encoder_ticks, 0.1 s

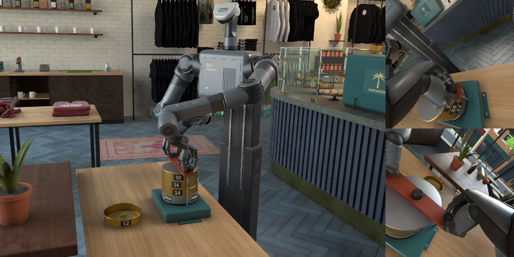R joints 10 30 -64 125 -16 -106 95, 388 -79 224, 0 0 -100, 87 -50 0, 22, tips 16 28 123, 25 66 124, 6 67 124, -14 61 121. L joints 70 31 -80 72 108 -99 -131, 509 91 225, 0 0 -100, 100 -8 0, 22, tips 16 -27 123, 25 -65 124, 6 -67 125, -14 -61 121. Torso joints 845. Base. Camera 1702 961 746, -79 -56 -23, -58 81 2
2158,2394,1314,3469,1865,847,3127,22,16,28,123,25,66,124,6,67,124,-14,61,121,2845,2398,1141,2869,3275,926,559,22,16,-27,123,25,-65,124,6,-67,125,-14,-61,121,845,0,0,2048

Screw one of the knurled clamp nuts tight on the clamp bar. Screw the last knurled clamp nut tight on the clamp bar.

2164,2428,1306,3488,1880,887,3093,9,17,31,122,25,65,124,6,66,124,-14,61,121,2836,2413,1151,2878,3288,944,611,9,16,-31,122,25,-64,124,6,-66,125,-14,-61,121,846,0,0,2048
